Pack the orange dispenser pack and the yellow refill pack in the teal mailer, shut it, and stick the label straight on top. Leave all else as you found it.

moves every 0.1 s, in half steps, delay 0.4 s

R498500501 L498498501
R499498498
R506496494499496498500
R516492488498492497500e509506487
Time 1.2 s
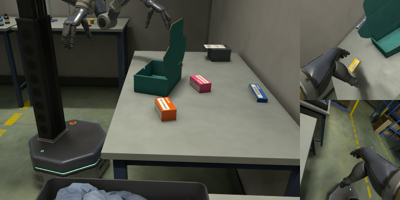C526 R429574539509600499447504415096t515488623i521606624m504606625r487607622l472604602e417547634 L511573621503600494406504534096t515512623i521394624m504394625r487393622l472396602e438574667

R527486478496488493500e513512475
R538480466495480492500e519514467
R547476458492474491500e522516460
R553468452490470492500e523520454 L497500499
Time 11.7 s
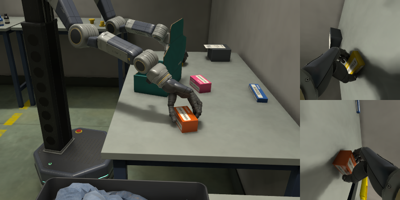C526 R533619459514579440598500522056t515510625i521581626m504580625r488580622l473586610e436563522 L540622627493584554401500488052t515487624i520421625m504420625r488420622l473414610e454577644

Rt500504500i500498500m500498500r500499500 Lt501482497i500508499m500504498
Rt500514499i500497499m500496500r500499500 Li500511498m500507498r500502500
Rt501521498i500494499m500494499r500498500 Li500512499m500508499
hold
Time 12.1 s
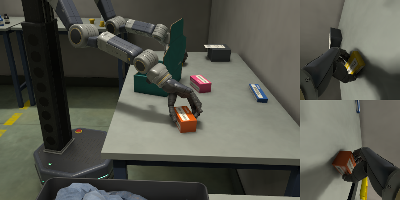C526 R533619459514579440598500522052t515509625i521576626m504577625r488575622l472590609e436563522 L540622627493584554401500488050t515486624i521421625m504420626r488425622l472410609e454577644

Rt501519497i500490498m500493498r500497499
hold
L498500504
hold
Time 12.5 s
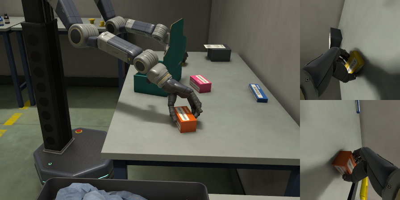C526 R533619459514579440598500522050t516512625i521576626m504576626r488576622l472590609e436563522 L540622627493584554401500488049t515484624i521421625m504420625r488427622l472410609e454577644

hold
R498478504 L499482503
R496458505498498501500 L498462501500502500500
R490438511499494498500 L497444495499508498500
R476428522499488498500 L490440488500514500500
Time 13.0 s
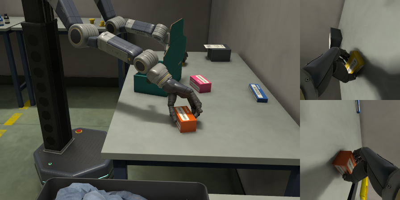C526 R533619459514579440598500522049t516512624i521575625m504575625r487575621l472590609e436563522 L540622627494584554401500488049t516485624i521421625m504421626r488427622l472410609e453577644

R455432538500478500500t499519498 L484452475500522500500
R439440553500468500500 L480468465500530500500
R429444560500464500500 L481476462500534500500
R427442561500464500500 L481478462500536500500
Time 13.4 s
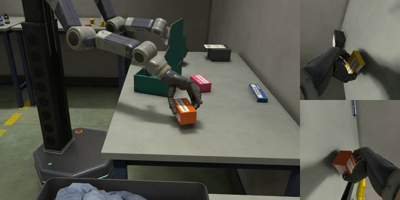C526 R531607461517579441596500527049t516512624i521576625m504575625r487575621l472590609e432567523 L539611626497584555400500494049t516485624i521421625m504421626r488427622l472410609e453578645

R426442559500466500500 L481480462500536500500
R427442561500468500500 L481480462500534500500
R428442562501470502500 L481480462500534500500
R432442565501468502500 L479480463498534501500
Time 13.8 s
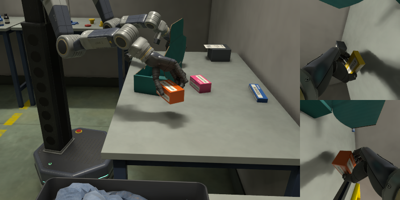C526 R517594474532578447586499550049t516512625i521575625m504575625r487575621l472590609e419576526 L536605617511584554402500519049t516485624i521421625m504421626r488427622l472410609e449580647

R435444570501466502500t498519498 L480478465498534501500
R441448575501466502500 L482480464500536500500
R457456582501464502500 L482480464500536500500
R475466584500464500500 L482478464500534500500
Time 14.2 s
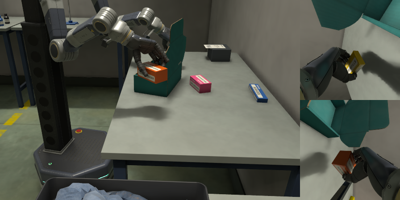C526 R502582487544578455572500570049t516512625i521575625m504575625r487575621l472590609e412580529 L532601608524584549410500544049t516485624i521421625m504421626r488427622l472410609e445582648

R498482582501466502500 L482480464500534500500
R515494576501470502500 L480480465498534501500
R521502555501480502500 L481480467498534501500
R518504536500488500500 L483478466499534498500
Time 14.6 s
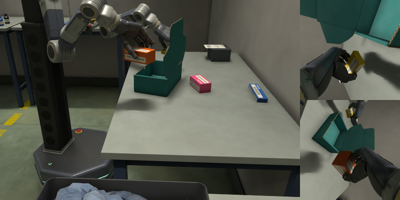C526 R492572505554578468551500586049t515511625i521575625m504575625r487575621l472590609e410581530 L529597599537584541426500567049t516485624i521421625m504421626r488427622l472410609e444583650

R509500518500494500500 L482478464499534498500
L480478465498536501500
L482480464500536500500
L483478466500534500500
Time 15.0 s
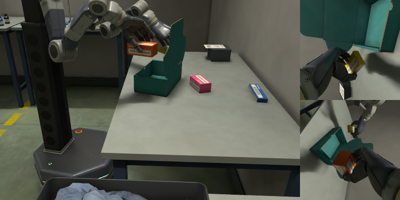C526 R497573518557579477536500593049t515511625i521575625m504575625r487575621l472590609e412581531 L525592590546584530446500584049t516485624i521421625m504421626r488427622l472410609e444583650

L483478466500534500500
L483480466498534501500
L482480464498534501500
L482480464500534500500
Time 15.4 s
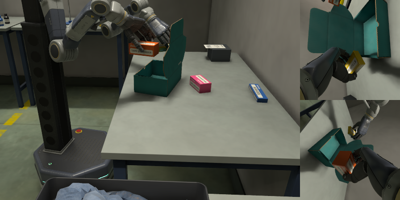C526 R497573518557579478535500594049t515511625i521575625m504575625r487575621l472590609e412580531 L522588581552584516471500596049t516485624i521421625m504421626r488427622l472410609e447581650

L483478466500534500500
L483478466500536500500
L483480466500536500500
L484480467498534501500
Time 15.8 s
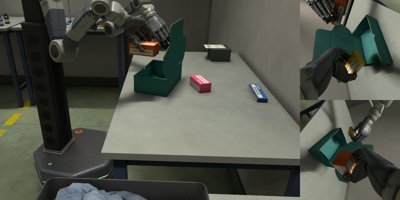C526 R497573518557579478535500594049t515511625i521575625m504575625r487575621l472590609e412580531 L518584572555584502497500600049t516485624i521421625m504421626r488427622l472410609e451579649

L486482471498530501500
L489484476500524500500
L492490488500514500500
hold
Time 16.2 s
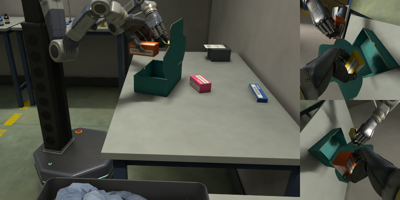C526 R497573518557579478535500594049t515511625i521575625m504575625r487575621l472590609e412580531 L515579564553584487524500597049t516485624i521421625m504421626r488427622l472410609e458575646

hold
R498498504
hold
hold
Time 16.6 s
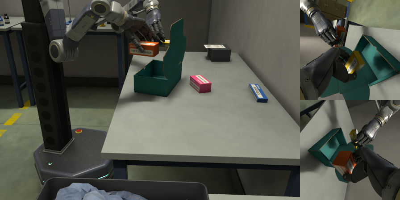C526 R497573518557579478535500594049t515511625i521575625m504575625r487575621l472590609e412580531 L514578560551584481536500593049t516485624i521421625m504421626r488427622l472410609e460573645

hold
L498498504
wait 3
R497502502 L497502502
R497516502e500516496 L497516502e503516501
R498532501e500534496 L497532502e504534502
R499542503e502542499 L499542503e503542501
R499542503e500542500 L501542502e500540500
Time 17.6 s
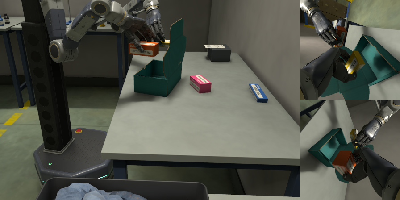C526 R497573518557579478535500594049t515511625i521575625m504575625r487575621l472590609e412581531 L514578560551584481535500594049t516485624i521421625m504421626r488427622l472410609e460573645

R498536504e503538498 L499536503e502538499
R498520504e506528494 L497522502e503528498
hold
hold
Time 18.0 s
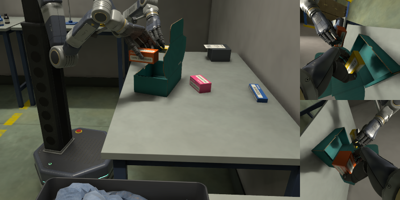C526 R497582518557579478535500594049t515511625i521575625m504575625r487575621l472590609e411589531 L514587560551584481535500594049t516485624i521421625m504421626r488427622l472410609e460582645

hold
hold
Rt500519497i499491499
L501506502
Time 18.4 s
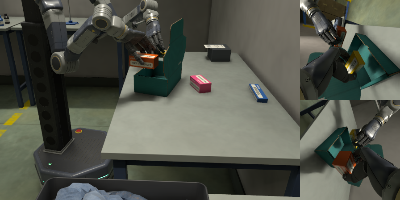C526 R497585518558579478535500594049t515511625i521575625m504575625r487575621l472590609e412593530 L513590560551584481535500594049t516485624i521421625m504421626r488427622l472410609e461585645

L507518500
L512536497
L517554494
L514566496
L509570499
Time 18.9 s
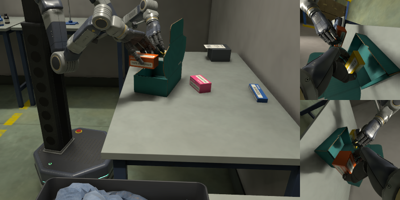C526 R497585518557579478535500594049t515512625i520576625m504575625r487575621l472590609e412593530 L514591560551584481535500594049t516485624i521421625m504421626r488427622l472410609e460586645

L503566501
L498556501
L497544502
L497532502
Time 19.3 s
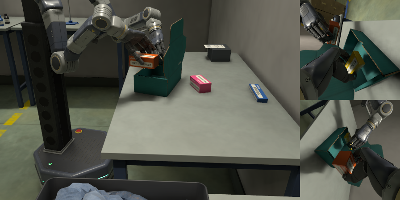C526 R497585518557579478535500594049t515512624i520576625m504575625r487575621l472590609e412593530 L518604558551584481535500594049t516485624i521421625m504421626r488427622l472410609e457588646

L499524503
L499522503
L498516501t501491499i499506499m501504499
L498506501t500499500i500501500m500501500
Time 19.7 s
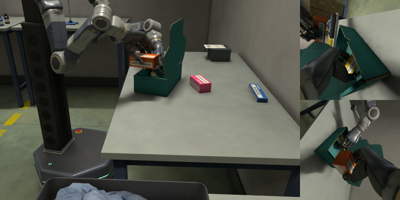C526 R497585518557579478535500594049t515512624i520576625m504575625r487575621l472590609e412593530 L518616558551584481535500594049t516485624i521421625m504421626r488427622l472410609e454590647

Lt500501500i500499500m500499500r500498500l500499500
Lt500502500i500497500m500497500r500497500l500497499
Lt500503500i500496500m500496500r500495500l500496498
Lt500504500i500495500m500495500r500492500l500495498
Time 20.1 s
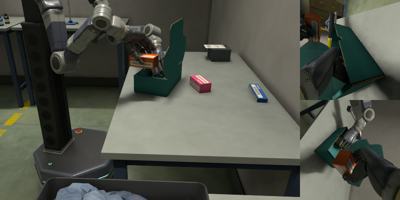C526 R497585518557579478535500594049t515512624i520576625m504575625r487575621l472590609e412593530 L518620558551584481535500594049t516485624i521421625m504421626r488427622l472410609e454590648

Lt499504500i500497500m500497500r500490500l500498499
Ll499500500
Ll500503501
Ll500503501
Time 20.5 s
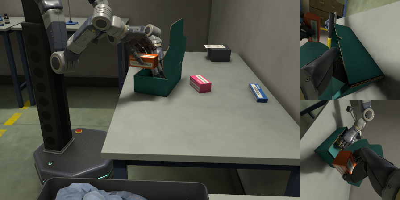C526 R497585518557579478535500594049t515512624i520576625m504575625r487575621l472590609e412593530 L518620558551584481535500594056t516488624i521418625m504417626r488424622l472408608e454590648

Ll499500500
Ll499499499
hold
L497490502l500499499
